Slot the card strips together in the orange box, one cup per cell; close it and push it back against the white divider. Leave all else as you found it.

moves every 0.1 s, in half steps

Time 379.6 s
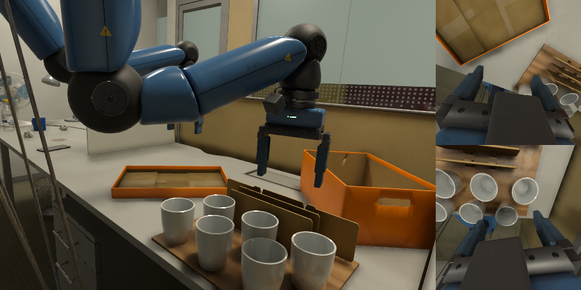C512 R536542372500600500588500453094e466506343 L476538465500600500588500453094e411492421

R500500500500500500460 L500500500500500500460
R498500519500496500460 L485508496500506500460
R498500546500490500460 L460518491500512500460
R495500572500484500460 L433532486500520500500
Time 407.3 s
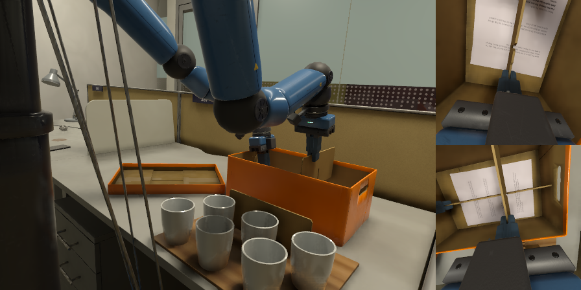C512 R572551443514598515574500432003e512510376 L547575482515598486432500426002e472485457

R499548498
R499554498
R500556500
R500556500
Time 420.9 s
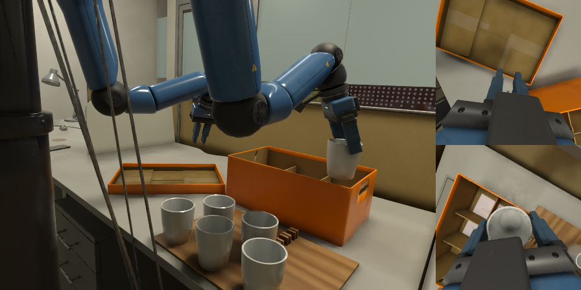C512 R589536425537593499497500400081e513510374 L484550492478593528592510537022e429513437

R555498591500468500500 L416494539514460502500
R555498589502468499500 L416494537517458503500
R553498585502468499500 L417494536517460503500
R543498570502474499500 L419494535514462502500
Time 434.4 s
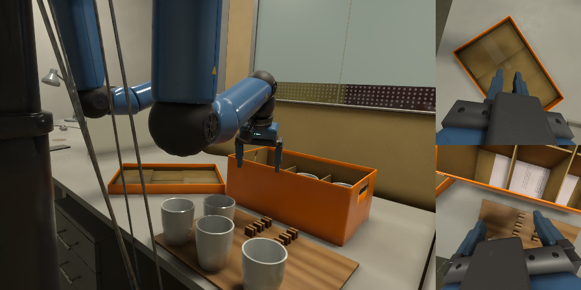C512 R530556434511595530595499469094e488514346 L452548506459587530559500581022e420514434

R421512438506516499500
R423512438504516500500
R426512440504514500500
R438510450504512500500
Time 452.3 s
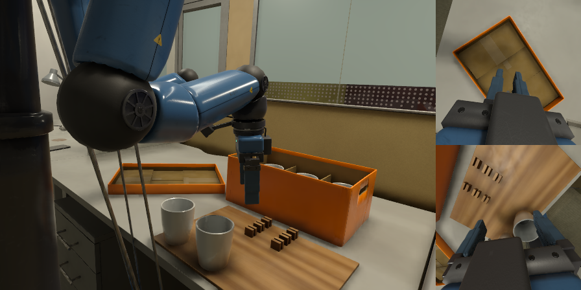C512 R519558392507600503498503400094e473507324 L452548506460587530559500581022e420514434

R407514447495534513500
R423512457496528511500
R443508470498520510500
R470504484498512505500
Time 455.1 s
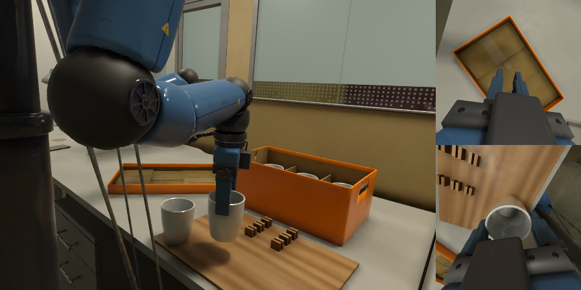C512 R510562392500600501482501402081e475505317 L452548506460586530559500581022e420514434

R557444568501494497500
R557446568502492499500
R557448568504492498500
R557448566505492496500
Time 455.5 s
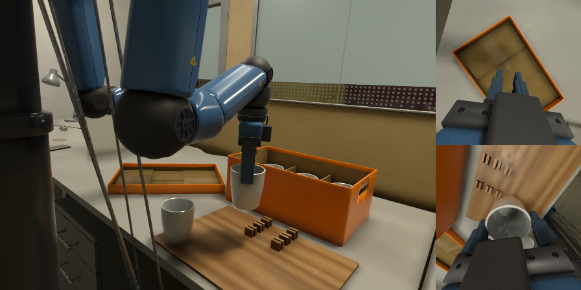C512 R523551407502600503487503401081e482512336 L452548506460586530559500581022e420514434

R557446568506492495500
R557446570510492493500
R558448569511494490500
R559454571511494490500
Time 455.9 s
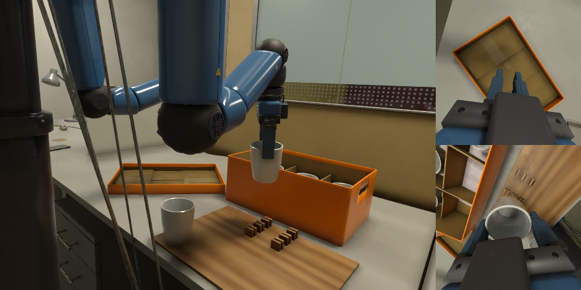C512 R536540423507599510493510401081e492515353 L452548506460586530559500581022e420514434

R561464575510492493500
R564478576505492496500
R565492575497492499500
R563500574495492503500
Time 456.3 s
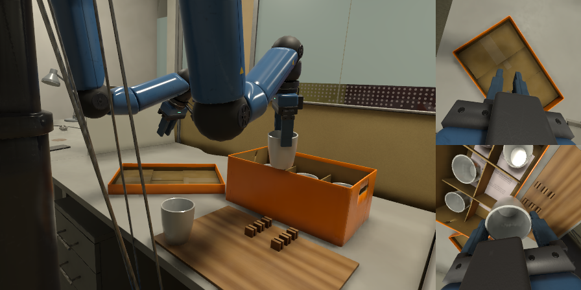C512 R550536440508599511500511401081e503512371 L452548506460586530559500581022e420514434

R559502571493492504500
R549502559495492503500
R534500541496494502500
R516498519
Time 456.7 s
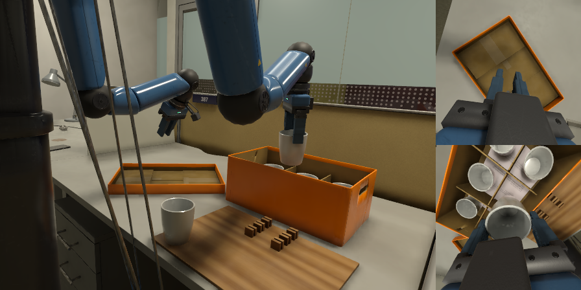C512 R559537452505600507505507400081e513507385 L452548506459586530559500581022e420514434

hold
R499498498
hold
R500504500498500501500
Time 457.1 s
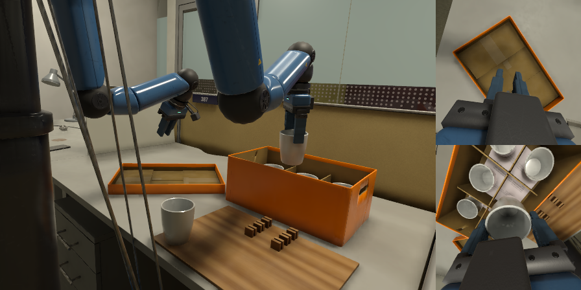C512 R559537452505600507504507400081e514506385 L452548506460586530559500581022e420514434

R497528499494500505500
R495556498490500507500
R496580497492500506500
R497594499494500505500
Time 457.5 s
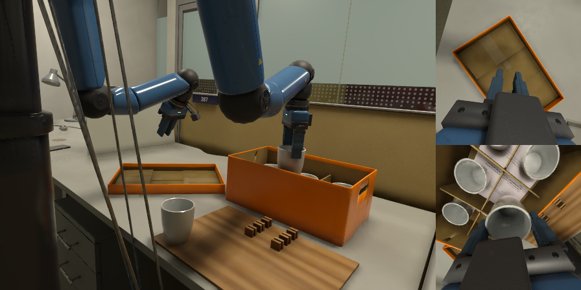C512 R559551451500600501504501400081e514506386 L452548506460587530559500581022e420514434

R499602498
R499600498
R499586498
R497568499
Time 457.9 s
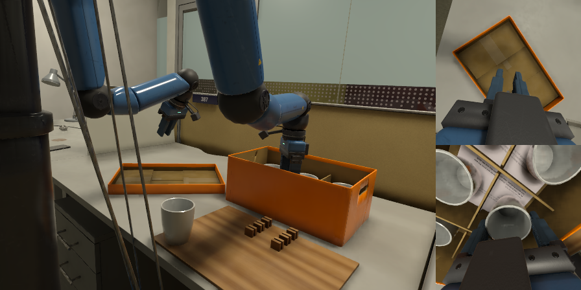C512 R558572451499600500504500400081e514506385 L452548506460587530559500581022e420514434

R500546500
R500528500500500500510
R500510500500500500509
hold
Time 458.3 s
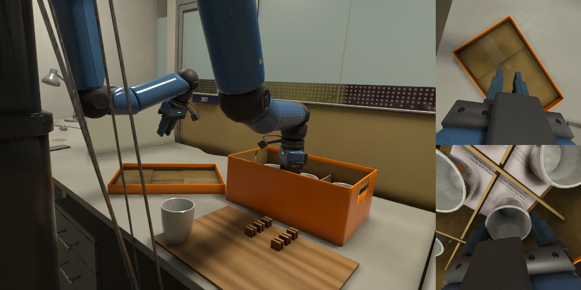C512 R558578451500600500504500400081e514506386 L452548506460587530559500581022e420514434

R499500498
hold
hold
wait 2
R500468500 L485508501495508498518
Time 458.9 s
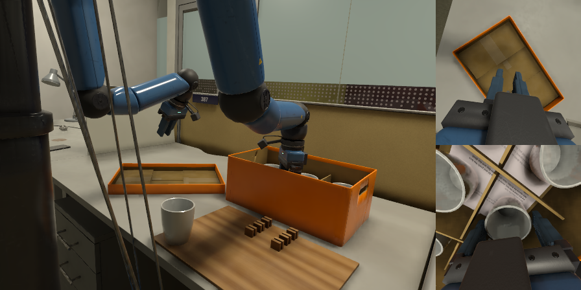C512 R558578451500600500504500400090e514506386 L452548506460587530559500581022e420514434

R500434500 L469516500490516494500
R497410499 L455522500487522491500
R489402496502494499504 L448528499484526490500
R467426492504476498500 L444530499484528490500
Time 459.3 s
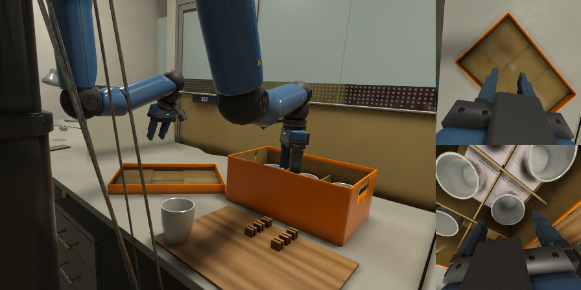C512 R558560451500600501506501400090e513507384 L443553506469592526571504570040e413515428

R446458484504460500500 L444530499484528490500
R430482479507448501500 L445530498484528490500
R422496476509440500500 L445528498484528490500
R417500476511438499500 L445528496485530492500
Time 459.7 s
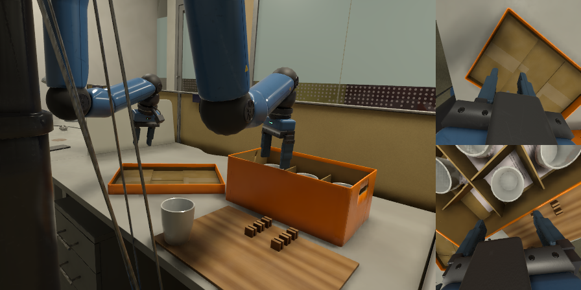C512 R543554447499600506542506410094e504511375 L430560506482596520585505553040e410514421

R417500476512440501500 L445528496483530493500
R419500475511440499500 L443530497482528491500
R422500472511438499500 L444530499484528490500
R424500468511438499500 L445528498484528490500
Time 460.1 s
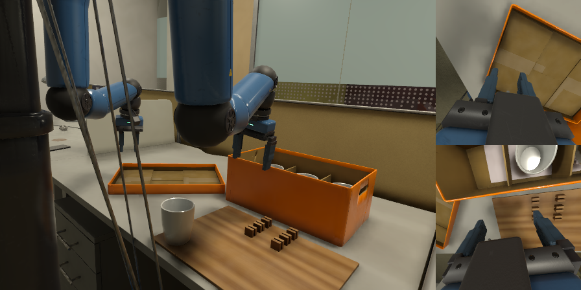C512 R525554440495599514579512440094e496514362 L418567505493599510595503532040e412514420

R425500465511440499500 L449526496485528492500
R428500462513440498500 L456520497487522495500
R430500461514440497500 L468514498489516496500
R431500458514440497500 L484508499
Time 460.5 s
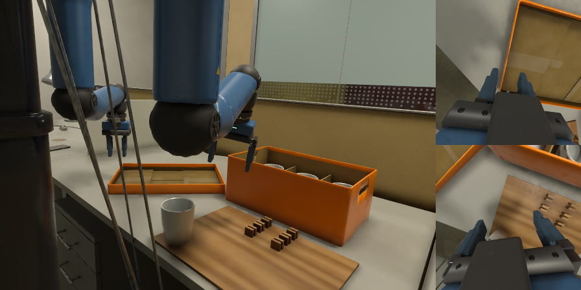C512 R509554432489597520598514483094e490514347 L408572504500600500599500515040e413514424

R433500455514440497500
R434500452514440497500 L500498500500500500500
R436498451515440495500
R436498451515442495500
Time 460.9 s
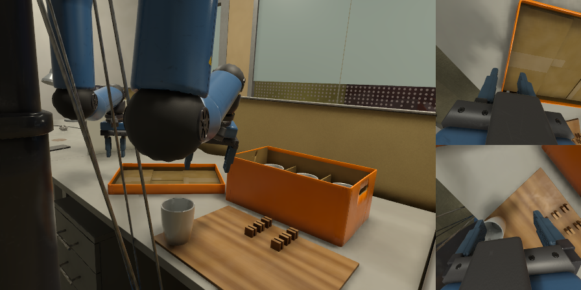C512 R495554421482595524595510530094e487511331 L408572504500600500599500514040e413514424

R438500450516442497500
R443500452514446497500
R453498458512454497500
R465498470508466498500
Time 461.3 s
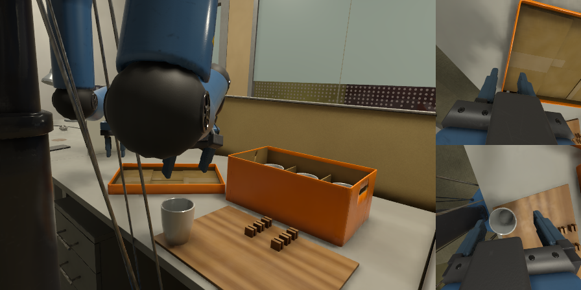C512 R482554411475593526575502566094e488506317 L408572504500600500599500514040e413514424

R477500480506478499500
R488500490503488501500
R496500497
R500500500500500500500
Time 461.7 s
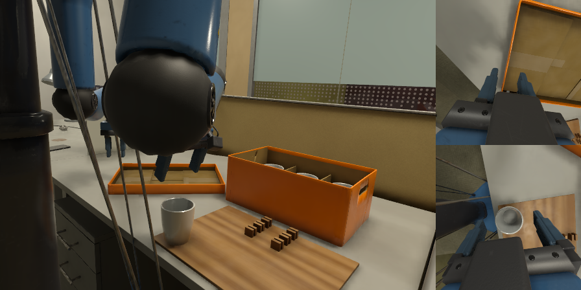C512 R479554408472593525567500574094e489505314 L408572504500600500599500514040e413514424

R500500500
R500500500 L500502500
R500510500e500510500 L500510500e499510498
R500524500e500524500 L500522500e499524498
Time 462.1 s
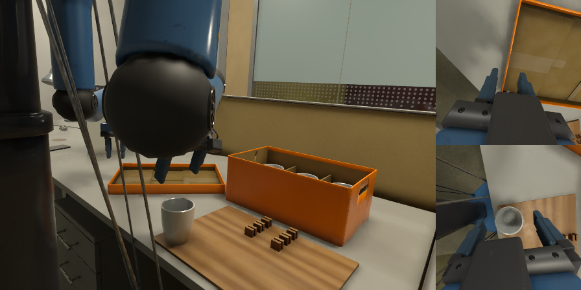C512 R479556408472593525567500574094e489506314 L408574504500600500599500514040e413515424

R500530500e500534500 L500530500e499534498
R500526500e500530500 L500526500e500530500
R500514500 L500514500
L500502500
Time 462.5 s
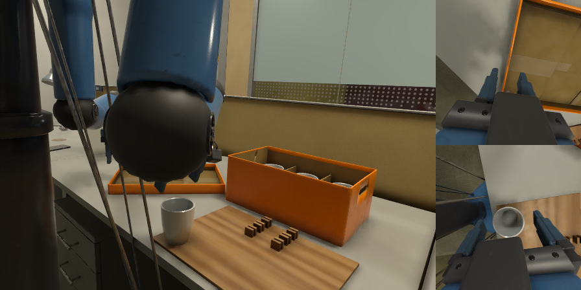C512 R479560408472593525567500574094e489511314 L408578504500600500599500514040e413521424

hold
hold
R498520496
R496542493
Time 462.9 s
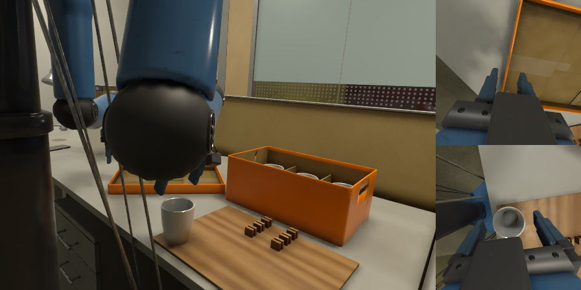C512 R479563408472593525567500574094e489511313 L408578504500600500599500514040e413521424

R496554493
R498556496500502500500
R499550498
R500538500502500499460
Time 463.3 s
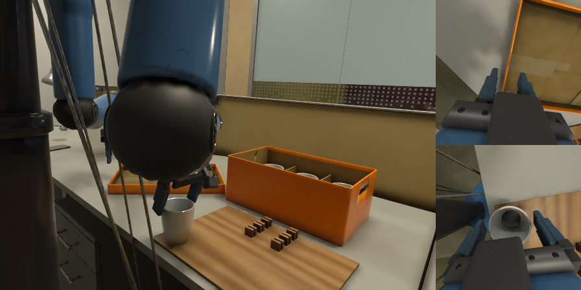C512 R479575407472593525568500573094e490511313 L408578504500600500599500514040e413521424

R500520500500500500460
R500506500500500500460
hold
R499500498500500500460
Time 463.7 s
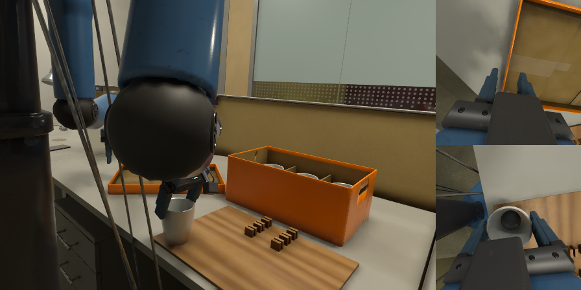C512 R479576407472593526568500573082e490511313 L408578504500600500599500514040e413521424

R500498500500500500490
R503494501500500500490
R505470506500504500490
R511444514500510500500
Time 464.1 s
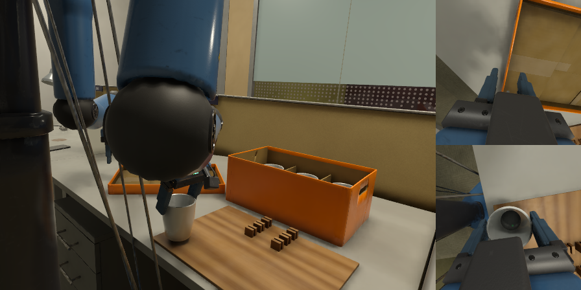C512 R479572408473593526570500572081e489511313 L408578504500600500599500514040e413521424

R531432536500524500500
R549434559500538500500
R559438571500546500500
R563442574500548500500
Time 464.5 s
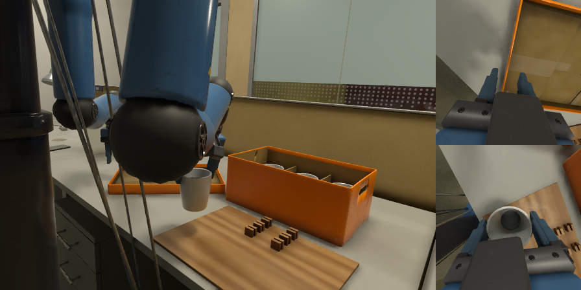C512 R490558421482593533587500549081e487514322 L408578504500600500599500514040e413521424

R565444573500548500500
R565444573500548500500
R564442571502548499500
R564442571501548497500
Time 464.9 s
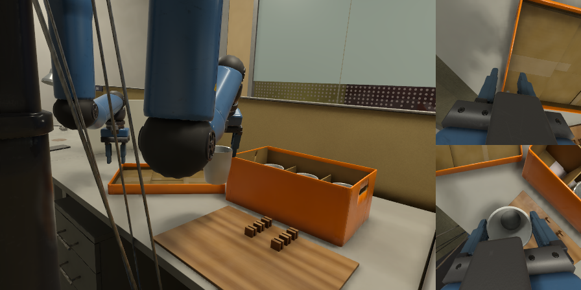C512 R504546437495593537599500513081e489520340 L408578504500600500599500514040e413521424

R564442571499548498500
R564446571500548500500
R563460569500548500500
R562476568500548500500
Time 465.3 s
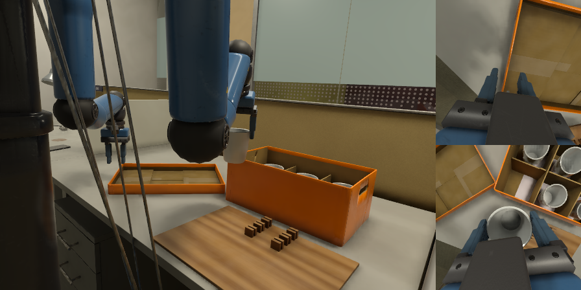C512 R518536453509593536597500476081e494520362 L408578504500600500599500514040e413521424

R562488568502548499500
R564498567502548499500
R560502564502546499500
R556504560500542500500
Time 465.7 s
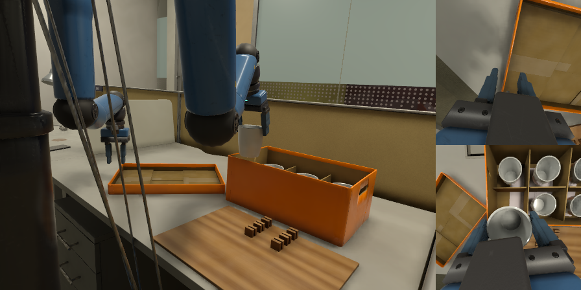C512 R532536468521593531582500443081e499517379 L408578504500600500599500514040e413521424

R543502548500532500500
R528500531502522499500
R513500514502512499500
hold
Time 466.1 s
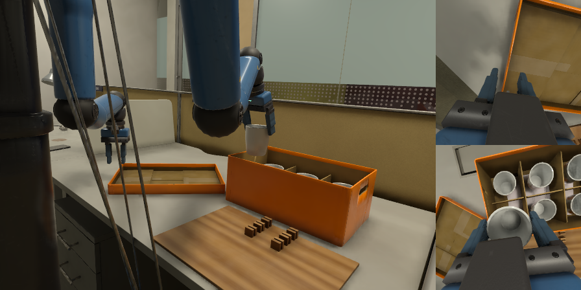C512 R538536474526593528573500432081e502514387 L408578504500600500599500514040e413521424

hold
hold
R496528502
R495560503
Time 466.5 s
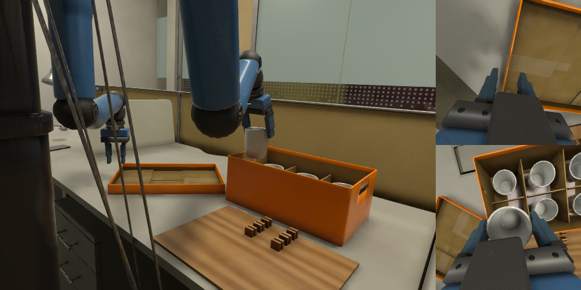C512 R537541474525593528573500432081e502514387 L408578504500600500599500514040e413521424

R496584502
R498594501
R497602499
R499600498
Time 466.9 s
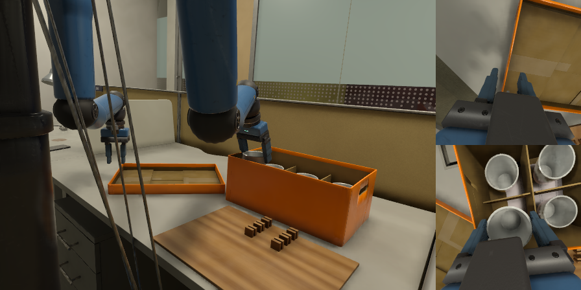C512 R537562474526593528573500432081e500516382 L408578504500600500599500514040e413521424

R499588498
R499570498
R497546499
R499528498500500500510
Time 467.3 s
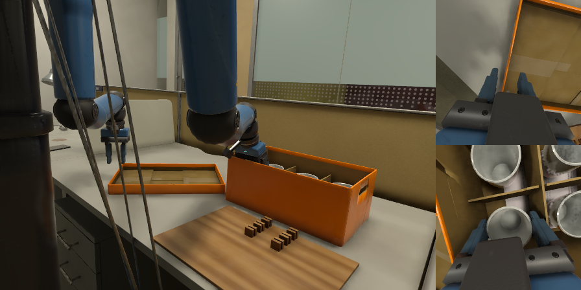C512 R537576474526593528573500432081e500516381 L408578504500600500599500514040e413521424

R500512500500500500509
R499504498
hold
hold
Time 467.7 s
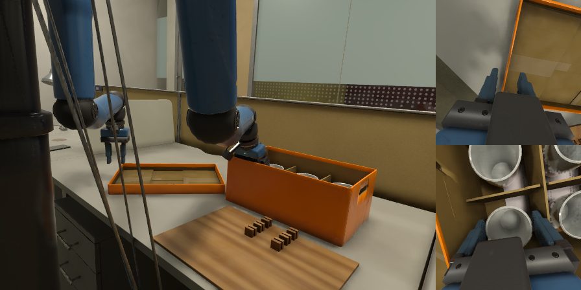C512 R537577474526593528573500432090e500516381 L408578504500600500599500514040e413521424

hold
hold
hold
hold
L500520500
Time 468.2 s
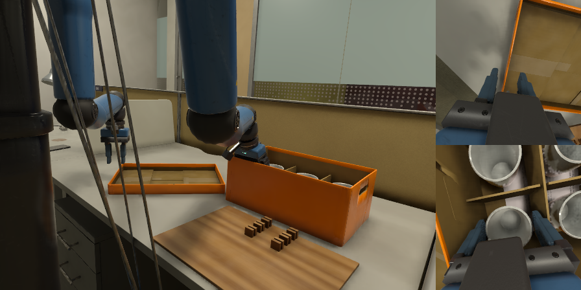C512 R537577474526593528573500432090e500516381 L408579504500600500599500514040e413521424

L499540503
L498548501
L498548501
L500544500
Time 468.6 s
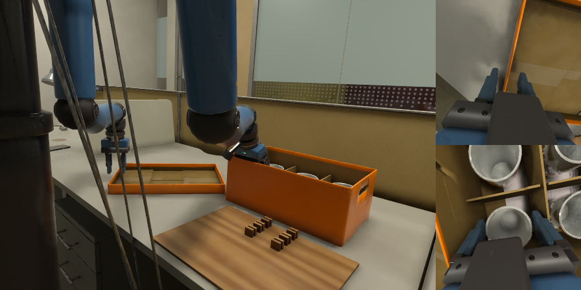C512 R537577474526593528573500432090e500516381 L408589504500600499599500515040e413521425

L500536500501502502460
L500520500
L500504500502500499500
hold
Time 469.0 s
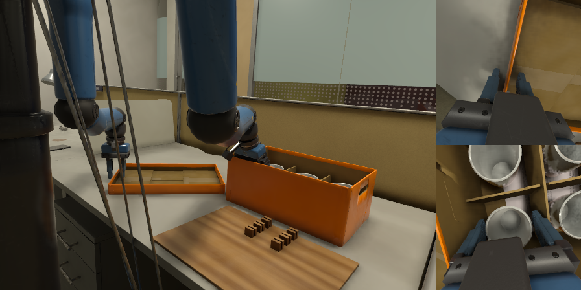C512 R537577474526593528573500432090e500516381 L408593504500600500599500514028e413521426

L501500497
hold
L500500500
hold
R500496500 L500494500
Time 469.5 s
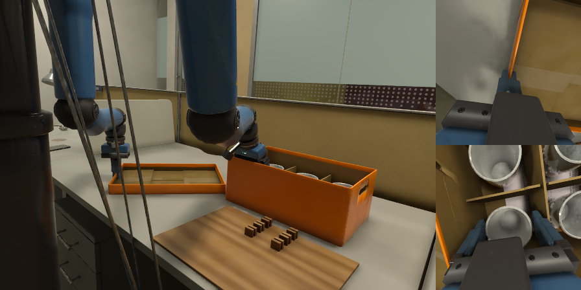C512 R537577474526593528573500432090e500516381 L408593504500600500599500514003e413521425

R501476502 L500468500
R502450504 L500438500
R501422502 L500412500504500498500
R502408495500498500485 L501396502509500500500
